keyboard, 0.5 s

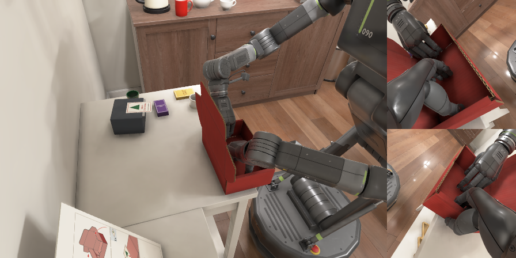R 106 640 671, -7 100 2, 28 4 -96, 4, tips 16 40 123, 21 58 125, 4 58 124, -12 59 121, -27 58 109. L 145 647 519, -6 100 -1, 23 0 -97, 73, tips 15 -3 124, 20 -90 125, 4 -91 125, -13 -93 122, -27 -91 109. Base. Camera 1444, 0 68 73, 100 0 0

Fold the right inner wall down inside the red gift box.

R> s1 z5 thumb -1 -23 8 index 2 13 4 middle -1 8 3 ring 0 3 1 little -1 3 0
